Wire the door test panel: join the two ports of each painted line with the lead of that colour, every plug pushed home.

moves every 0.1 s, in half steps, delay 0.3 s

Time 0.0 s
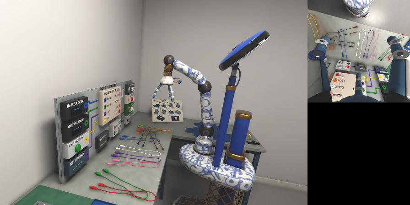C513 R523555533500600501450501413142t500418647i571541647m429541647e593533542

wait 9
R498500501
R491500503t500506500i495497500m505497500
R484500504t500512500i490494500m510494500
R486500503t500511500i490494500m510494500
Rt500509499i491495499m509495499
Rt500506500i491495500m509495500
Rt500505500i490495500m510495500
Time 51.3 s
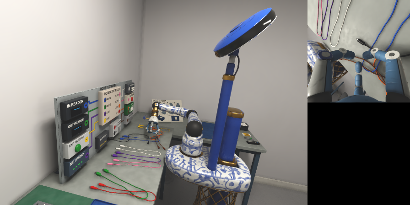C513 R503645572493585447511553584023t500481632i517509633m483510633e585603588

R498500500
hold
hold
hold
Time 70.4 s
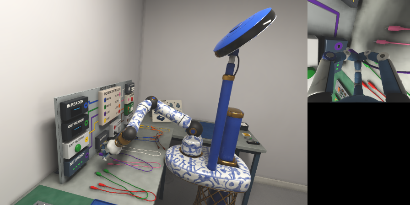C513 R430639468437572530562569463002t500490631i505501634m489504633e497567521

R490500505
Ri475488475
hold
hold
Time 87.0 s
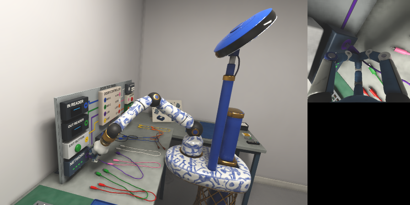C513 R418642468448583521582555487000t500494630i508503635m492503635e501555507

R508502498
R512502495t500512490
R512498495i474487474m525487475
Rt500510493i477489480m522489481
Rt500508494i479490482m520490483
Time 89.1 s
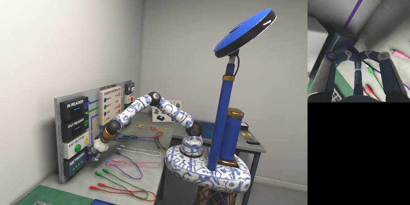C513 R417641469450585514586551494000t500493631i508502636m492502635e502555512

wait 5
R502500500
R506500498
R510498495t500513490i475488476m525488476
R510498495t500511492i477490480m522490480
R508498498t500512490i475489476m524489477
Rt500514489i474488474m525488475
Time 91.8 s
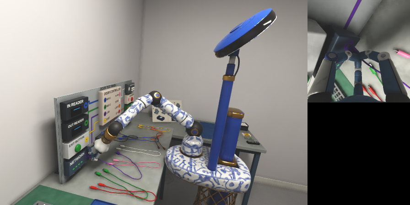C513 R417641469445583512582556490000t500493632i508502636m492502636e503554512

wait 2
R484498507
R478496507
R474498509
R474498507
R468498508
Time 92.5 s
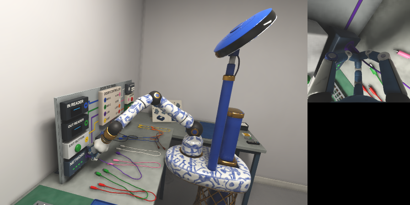C513 R415641469445583512582556490000t500493632i508502636m492503636e503554512

R466500508i472484472
R468504506m526483473
R470506504t500511490
R472504506t500510490
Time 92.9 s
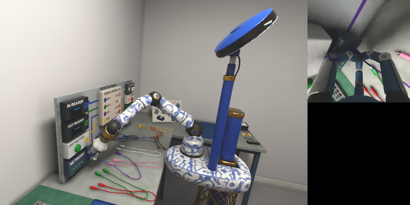C513 R414640470446583512583555490000t500496630i508506636m493507635e502555512

R474502507i472482473
R474500507
hold
hold
R474502507e487522515
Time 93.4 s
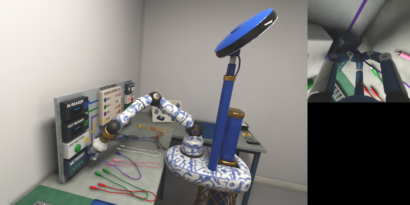C513 R414640470446583512583556490000t500497630i508507636m493507635e502555512

Re480542535
R474504507e474560545
Re475570547
Re476576543
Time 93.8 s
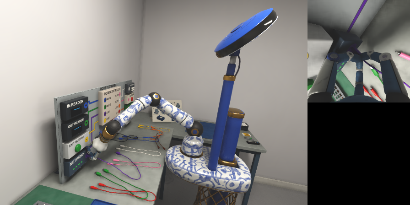C513 R414640470446583512583555490000t500497630i508507636m493507635e501556514

R476506505500500500500e478582537
Re480586529
Re483588523
Re489572515
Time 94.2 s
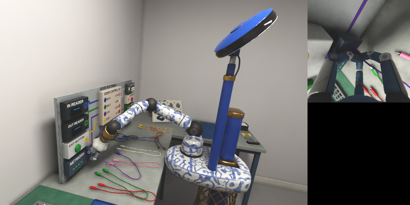C513 R414640470446583512583555490000t500497630i508507636m493507635e496573525

R476506507
hold
hold
Rt500509491i474483474m525483475
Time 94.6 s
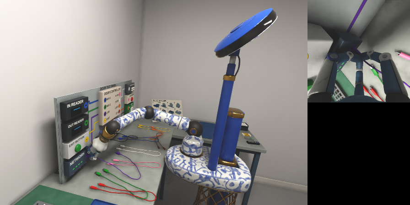C513 R414639470446583512583555490000t500497630i508507636m493507635e494585529

R478504505t500501496i484489485m515489485
R482498505t500489501i500498494m499498494
R488490505t500484504i508503497m491503497
R500474502t500483504i509503497m490503498
R518460505t500483504i509503499m490504500
R553464523t500487501i504502500m496502500e520478543
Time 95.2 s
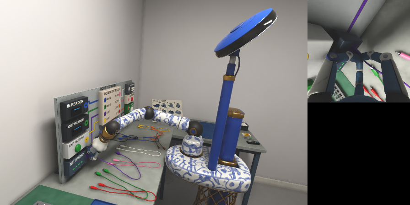C513 R414639470445583512582556490002t500495629i509507634m492507633e494585529

R585470543t500496500i501500501m499500501e534480572
R590474573t500502500e551478595
R581482596498498496500t500504500e564482603
R570486608e576488606
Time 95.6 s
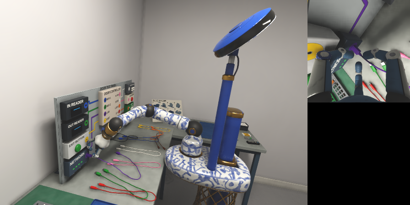C513 R421632473444582512582557490027t500476633i518510632m482510632e498580538

R562486615e584494600
R559488617t500501500e593500595
R553492619500500498500e601506589
R549492622e607512580
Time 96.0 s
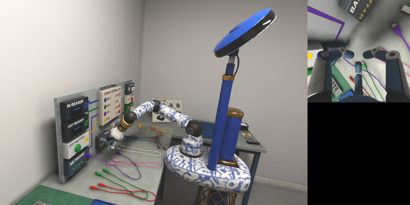C513 R438629493444582510582557490024t500480633i517510633m483509633e514577561

R547492622498500498500e612514570
R545494622e613522560
R543496624500500498500e613520548
R539498622500500498500e606524536
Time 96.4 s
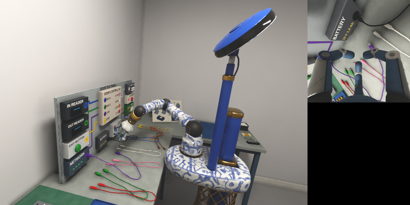C513 R449627519445583510582556490023t500480633i517510633m483509633e537580578

R539500622e602526526
R537500624500500500500e597530519
R537500622500498500500e587530511
R535504622e576528506
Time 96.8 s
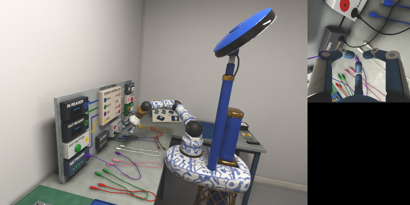C513 R458626546445583509583555490023t500480633i517510633m483509633e561585587

R533506622498500500500e562526501
R533508624e554528499
R535508624500500498500e540524498
R533510624e528524498
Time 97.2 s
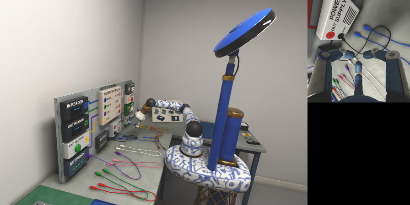C513 R466626572445583508583555491023t500480633i517510633m483509633e579592588

R531514622
R529516623500500500500
R529520623
R527524621502500500500e486518503
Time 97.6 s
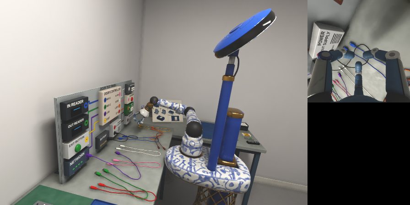C513 R473628600446584507584554490023t500480633i517510633m483509633e585597588

R525528621502500500500e474520503
R521536619e462516504
R516544615502500500500e450514503
R507552598
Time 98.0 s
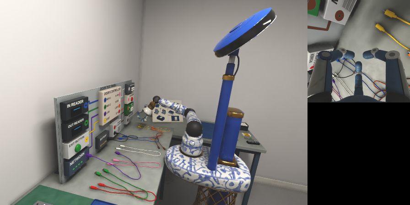C513 R479633626446584505584554491023t500480633i517510633m483509633e583601588

R500556576
R494546544
R491532519
R492516504
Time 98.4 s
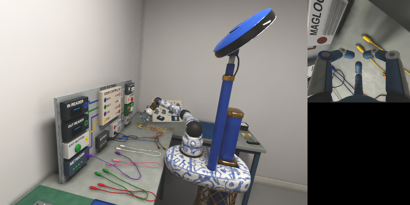C513 R483641647446584504584554491023t500480633i517510633m483509633e574603589

R494506500
hold
hold
hold
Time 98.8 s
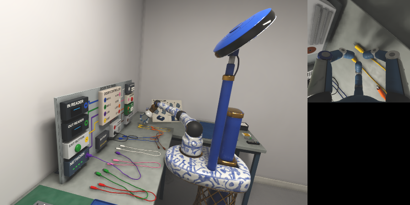C513 R482649654446584505584554491023t500480633i517510633m483509633e568606589

R496510500500498498500
R494522498500496498500
R490534499500496498500
R490538499500496498500
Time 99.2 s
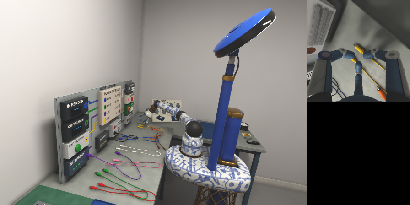C513 R481650654446584505584554491023t500480633i517510633m483509633e567606589

R492534498
R496526498500498500500
R498518498
R500512500
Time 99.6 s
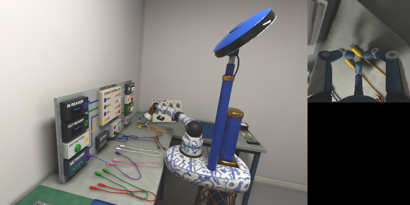C513 R479658654447585504585553494023t500480633i517510633m483509633e563609588

R500510500
hold
Rt500503500i498501501m503500501
R498508500500500500500t500505500i496500501m505499501
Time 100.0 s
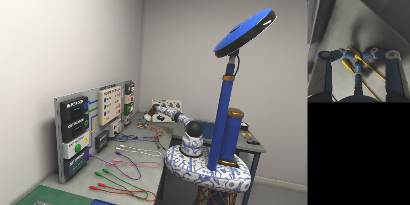C513 R479660653447585504585553494022t500480633i517508632m483508632e563610588

Rt500500499
Ri496499501m505499500
Rt500499500i495498500m505498500
Rm505498500
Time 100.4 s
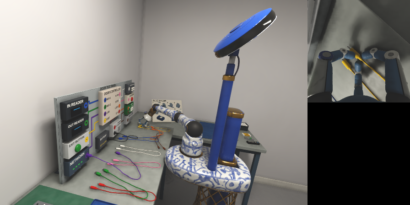C513 R479660654447585504585553494017t500482633i514507632m486507633e563610588

R498506498i495499500m505498500
Ri495499500m501501500
Ri495499500
Rt500504498i495499496m506498496
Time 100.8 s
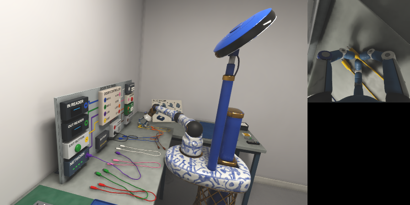C513 R479660653447585504585553494011t500481632i510504632m491504633e563610588

R498504498
R498500498t500504498i495499496m507497496
R498492498
R498486500t500502500
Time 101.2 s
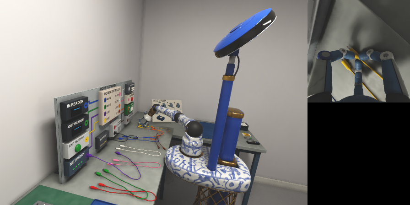C513 R479660654447585504585553494008t500483631i509504632m491504633e563610588

R500480500t500502500i494498496m507498496
R500474500t500502500i493498496m508497496
R500468500t500503499i492497495m509497494
R500470500t500503499i490497494m509496494
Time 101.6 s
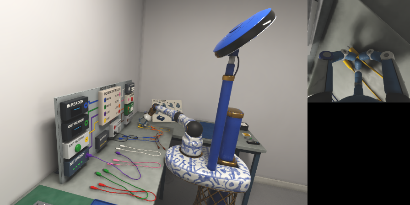C513 R479658653447585504585553494007t500485630i510504632m492503632e563609588

R500478500t500503499i489496494m510496493
R500488500t500503499i489496493m511495492
Rt500503499i488496492m512495491
R500498500t500503499i487496491m513496491
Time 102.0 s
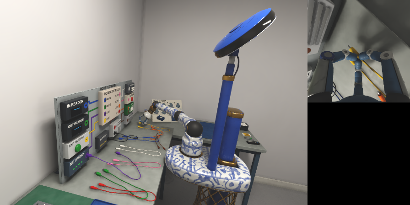C513 R479652653447585504585553494005t500487630i510503633m492503633e563606588

Rt500503499i486496491m514495490
R500498500t500504499i486495490m515495490
R502490498t500504498i485495489m516495488
R508478498t500505498i484495488m517494488
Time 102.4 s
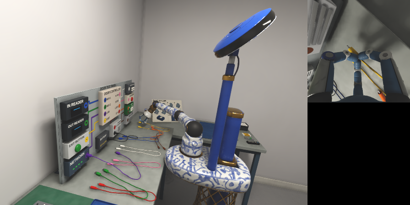C513 R479651653447585504585553494002t500490629i509501633m492501633e563605588

R516462493t500506497i483494487m518494487
R523450489500504502500i482494487m518493486
R533436482500508508500t500507496i481493485m519493484e570492502
R545424476501512512500t500508495i480493484m520492483e590492499
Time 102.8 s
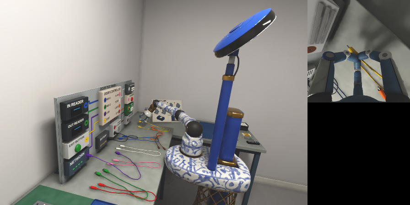C513 R481646653447585504585553494002t500491629i509501633m492501634e566603589

R554414469501516514500i480492483m521492483e602488492
R558410463501518516500t500509495i479492483m522491482e601488486
R560406461501518518500t500509494i479492481m522491481
R560404463501518518500t500510493i478491480m523490479
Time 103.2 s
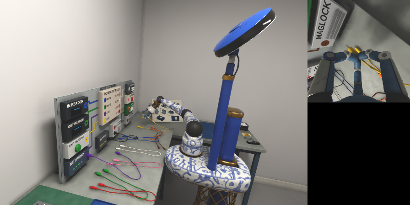C513 R490631648442581510580559488001t500491629i509501634m492501634e584601588

R558404463503518516500i477491479m524490479
R556402463503518516500t500511492i476491478m524490477e572480470
R554400463503518516500i476490478m525489477e562480471
R552400465505516516500t500512492i475490477m525489476
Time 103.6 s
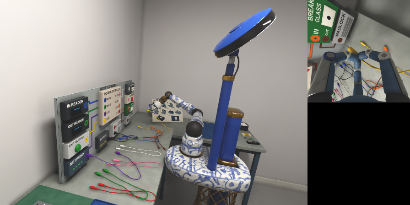C513 R502610640435573521570569479001t500491630i509501634m492501634e605596583

R548398467505516516500t500512491i475490476m526489475
R546396469505518516500
R541394472507518516500e536464470
R537390474507518516500e529464472
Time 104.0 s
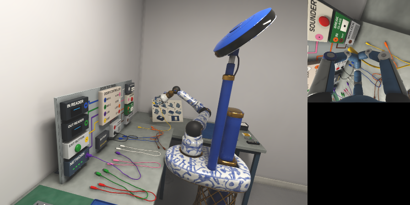C513 R514588632430564533558577473001t500492630i509501635m492501635e618591576

R533390478509518514500t500512491e519454475
R529390480509518514500
R525388483509518514500e518432461
R523386485509520514500e514422455
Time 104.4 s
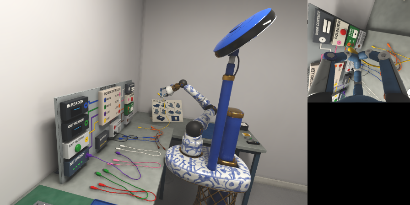C513 R522565627430554547545584471001t500492630i509501635m492501635e624581570

R517384487511520513500e502428462
R513384489513518513500
R510384493513518511500
R508384494513520511500
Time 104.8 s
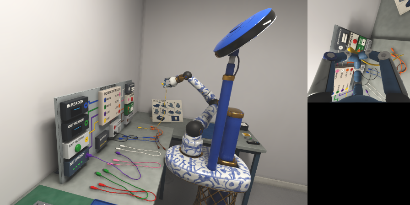C513 R527540623432543560532590471001t500492630i509501635m492501635e626566561

R504384494513520511500
R504386496513518511500
R502386498510512507500e458434468
R502390500506506504500e450432467
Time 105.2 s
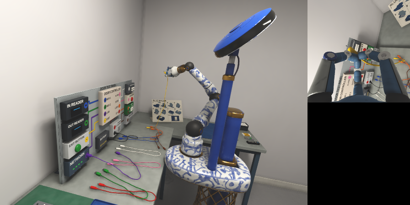C513 R529515622438532572521595476001t500492630i509501635m492501635e621552556

R502404500504504502500e449444477
R500426500e451460487
R500450502e463474488
R500470500e479482487
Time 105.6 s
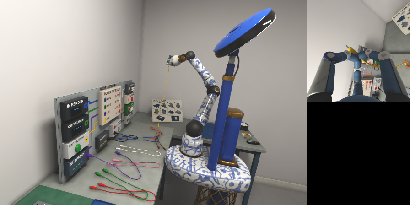C513 R529491622442527577516596479001t500492630i509501635m492501635e610538550

R502484500
hold
hold
Rt500509494i478492481m523491481
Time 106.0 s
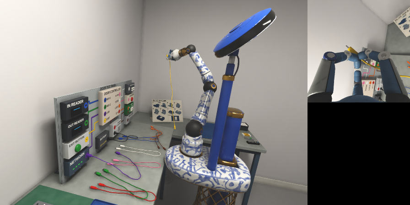C513 R529483622442526577516596479001t500492630i509501635m492501635e605534548

Rt500508495i480493483m521492483
hold
hold
Ri480492483
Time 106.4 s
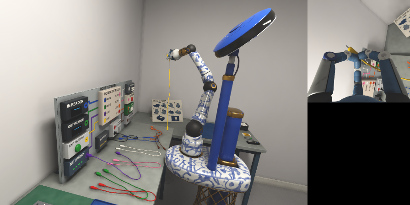C513 R529483622442526577516597479001t500492630i509501635m492501635e605534548

Rm521491482
hold
hold
hold
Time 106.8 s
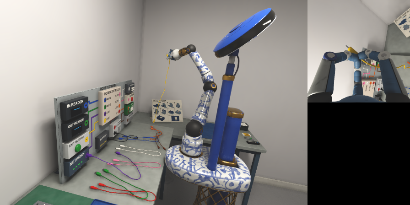C513 R529483622442526577516597479001t500492630i509501635m492501635e605534548

hold
hold
hold
hold
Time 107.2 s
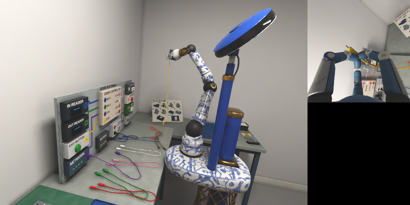C513 R529483622442526577516597479001t500492630i509501635m492501635e605534548

hold
hold
hold
hold
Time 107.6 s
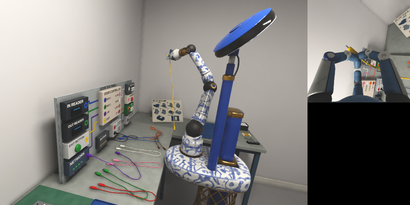C513 R529483622442526577516597479001t500492630i509501635m492501635e605534548

hold
hold
hold
hold
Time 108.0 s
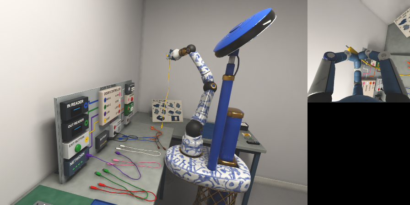C513 R529483622442526577516597479001t500492630i509501635m492501635e605534548

hold
hold
hold
hold
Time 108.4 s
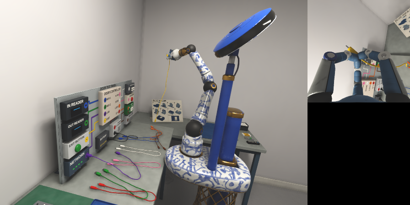C513 R529483622442526577516597479001t500492630i509501635m492501635e605534548

hold
hold
hold
hold
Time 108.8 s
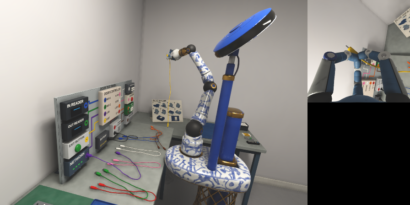C513 R529483622442526577516597479001t500492630i509501635m492501635e605534548

hold
hold
hold
hold
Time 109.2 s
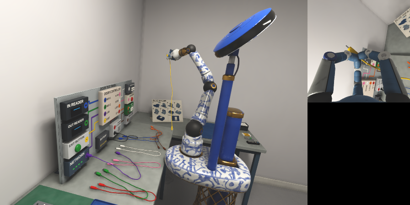C513 R529483622442526577516597479001t500492630i509501635m492501635e605534548

hold
hold
hold
hold
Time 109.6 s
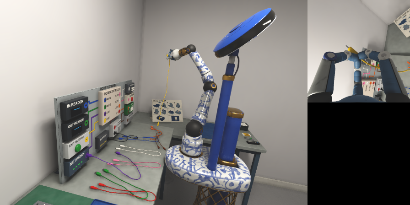C513 R529483622442526577516597479001t500492630i509501635m492501635e605534548

hold
hold
hold
hold
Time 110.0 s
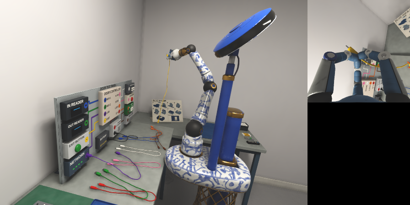C513 R529483622442526577516597479001t500492630i509501635m492501635e605534548

hold
hold
hold
hold
